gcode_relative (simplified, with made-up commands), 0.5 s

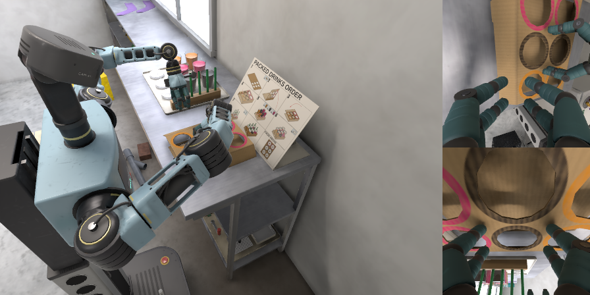R 451 243 963, -4 49 -87, -100 -9 0, 84, tips 19 -50 131, 19 50 131, -19 50 131, -19 -50 131. L 388 375 1035, 4 -42 -91, 8 -90 42, 23, tips 19 20 131, 19 -19 131, -19 -20 131, -19 20 131. Base. Camera 177 -540 1698, 28 66 -70, 92 -38 1

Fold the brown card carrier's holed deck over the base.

T1 G91 G1 X0.0 Y0.0 Z0.0 A0.0 B0.0 C0.0 S83.9
T1 M100 (thumb) -0.1 -0.4 -1.1
T2 G91 G1 X-0.1 Y-2.0 Z-0.5 A0.0 B0.0 C0.0 S22.6
